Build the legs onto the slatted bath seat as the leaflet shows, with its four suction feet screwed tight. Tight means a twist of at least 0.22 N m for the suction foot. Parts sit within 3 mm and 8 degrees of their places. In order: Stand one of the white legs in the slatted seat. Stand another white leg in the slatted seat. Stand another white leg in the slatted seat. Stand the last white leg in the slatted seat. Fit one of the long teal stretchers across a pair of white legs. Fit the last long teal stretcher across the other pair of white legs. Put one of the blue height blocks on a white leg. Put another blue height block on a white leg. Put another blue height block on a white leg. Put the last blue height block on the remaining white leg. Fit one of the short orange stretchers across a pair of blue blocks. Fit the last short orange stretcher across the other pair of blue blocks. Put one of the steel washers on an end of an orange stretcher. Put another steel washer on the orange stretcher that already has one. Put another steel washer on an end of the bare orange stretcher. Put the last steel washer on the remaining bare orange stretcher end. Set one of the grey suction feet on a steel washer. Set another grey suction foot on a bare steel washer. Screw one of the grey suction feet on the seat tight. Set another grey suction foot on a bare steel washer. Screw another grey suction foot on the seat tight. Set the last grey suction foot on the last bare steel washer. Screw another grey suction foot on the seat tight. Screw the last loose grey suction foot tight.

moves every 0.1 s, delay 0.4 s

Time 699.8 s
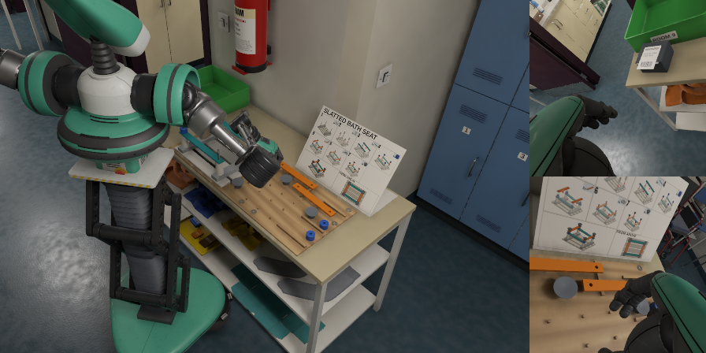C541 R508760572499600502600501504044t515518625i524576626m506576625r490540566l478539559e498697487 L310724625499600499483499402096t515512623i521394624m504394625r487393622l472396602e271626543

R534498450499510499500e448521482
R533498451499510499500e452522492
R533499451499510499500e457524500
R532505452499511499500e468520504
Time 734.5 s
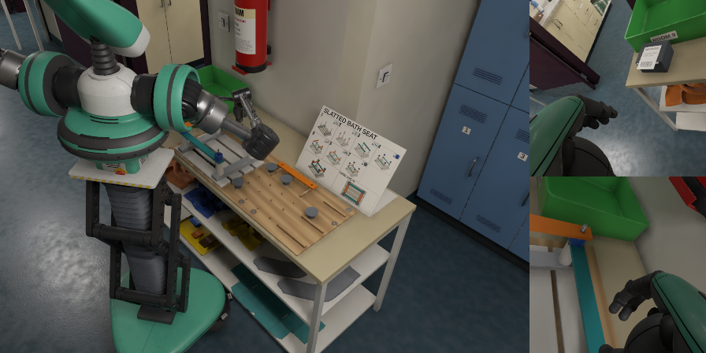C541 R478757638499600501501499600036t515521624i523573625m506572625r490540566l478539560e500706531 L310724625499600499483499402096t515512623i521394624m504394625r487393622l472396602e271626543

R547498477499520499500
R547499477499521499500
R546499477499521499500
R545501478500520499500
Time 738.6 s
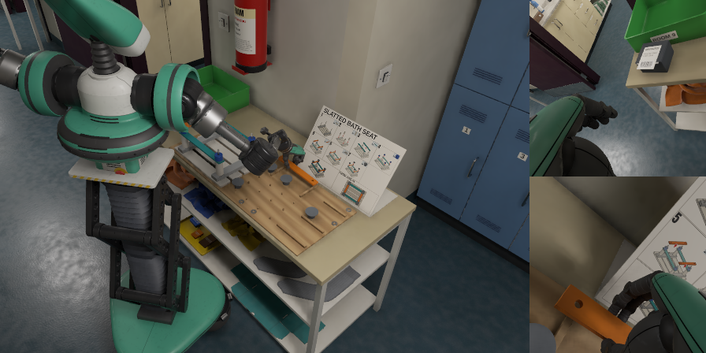C541 R533789610500600501575499567025t515528624i524568625m507568625r490540559l479539554e499708516 L310724625499600499483499402096t515512623i521394624m504394625r487393622l472396602e271626543

R487493499500491500500
R480489499500486499500
R475486499500483499500r499501499l500501499
R472485498500481500500
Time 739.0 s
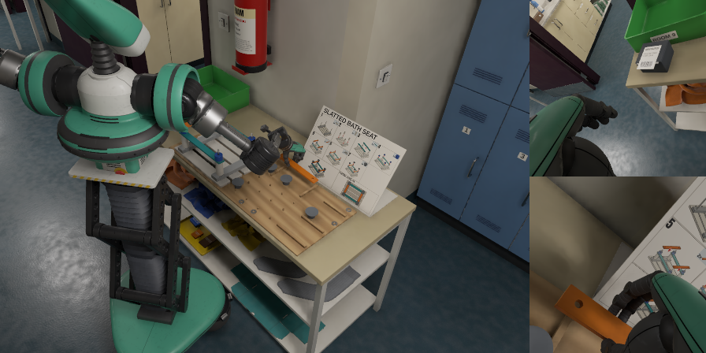C541 R533788610500600500574500567025t515528624i523568625m506568625r490541557l479540552e500708515 L311724625499600499483499402096t515512623i521394624m504394625r487393622l472396602e271626543

R472485498500481500500
R472485499500481500500
R472485499500481500500
R472484499500480500500
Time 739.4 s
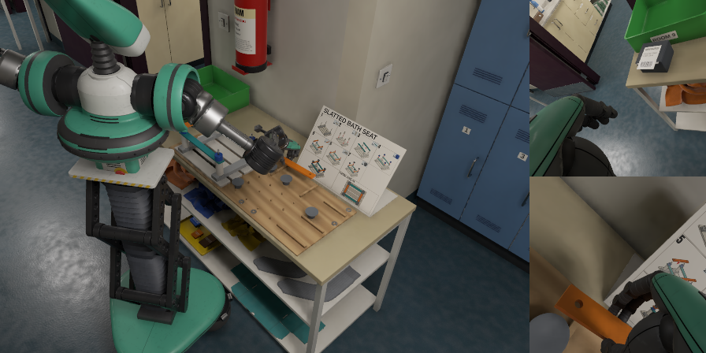C541 R525784610501600501562499578025t515528624i523568625m506568625r490542556l478541551e502704512 L311724625499600499483499402096t515512623i521394624m504394625r487393622l472396602e271626543

R472485498500480500500
R472484498500481500500
R472485498500481500500
R472485499500481500500
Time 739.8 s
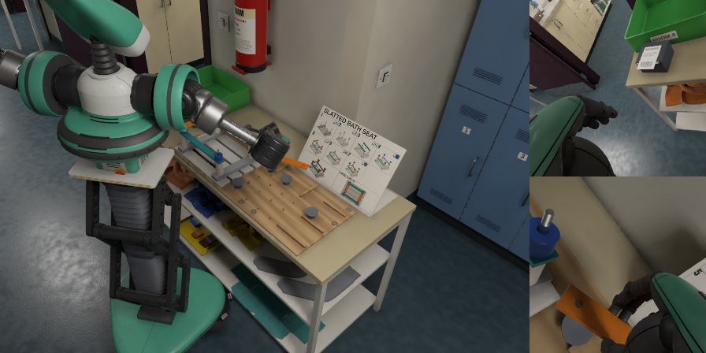C541 R512778610502600501536498593025t515528624i523568625m506568625r490542556l478542551e508694508 L311724625499600499483499402096t515512623i521394624m504394625r487393622l472396602e271626543

R472485499500481500500
R472484499500481500500
R472485498500481500500
R472484499500481500500
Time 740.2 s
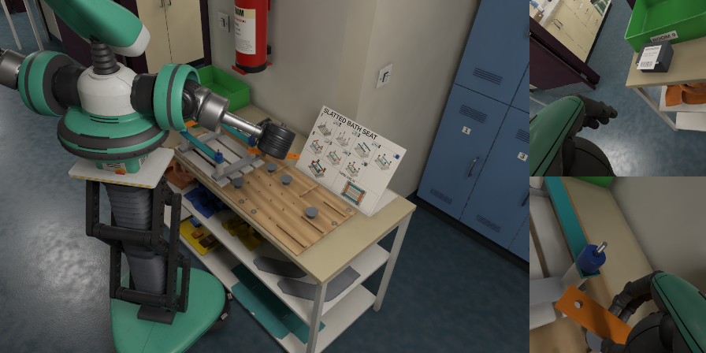C541 R502772609502600502512498599025t515528624i523568625m506568625r490542556l478542551e511687509 L310724625499600499483499402096t515512623i521394624m504394625r487393622l472396602e271626543

R472485499500481499500
R471484499500481500500
R471485498500481500500
R471485498500481500500
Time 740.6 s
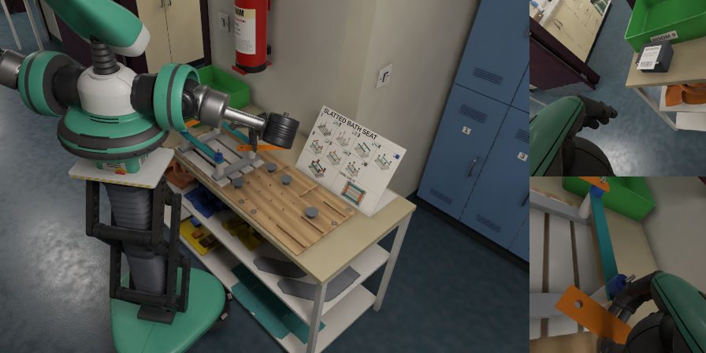C541 R490766608502600502485498599025t515528624i523568625m506568625r490542556l478542551e514680511 L310724625499600499483499402096t515512623i521394624m504394625r487393622l472396602e271626543

R472486498500481500500
R474488499500481500500
R476492499500482500500
R482503499500487500500
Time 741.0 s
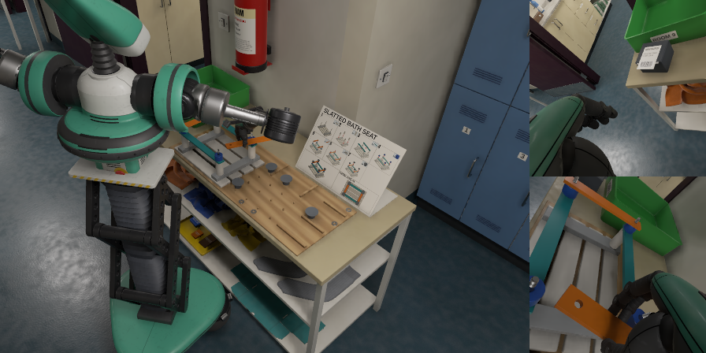C541 R479760608503600503459498591025t515528624i523568625m506568625r490542556l478542551e515678513 L310724625499600499483499402096t515512623i521394624m504394625r487393622l472396602e271626543

R489512499500494500500
R496512499
R499505500
hold
